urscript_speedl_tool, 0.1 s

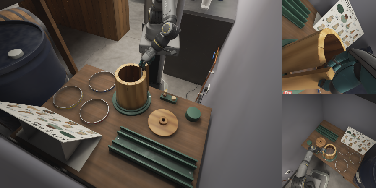R 33 543 626, -14 96 23, -82 2 -57, 12, tips 13 26 104, 21 51 105, 6 51 105. Base. Camera 1557, 1 78 63, 100 -2 0

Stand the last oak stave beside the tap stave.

speedl(in_tool([-0.001, 0.014, -0.001, 0.00, 0.00, 0.00]), a=5)
rq_move(255)
set_thumb([0.000, 0.000, 0.000])
set_index([0.000, 0.000, 0.000])
set_middle([0.000, 0.000, 0.000])
set_base([0.000, 0.000, 0.00])
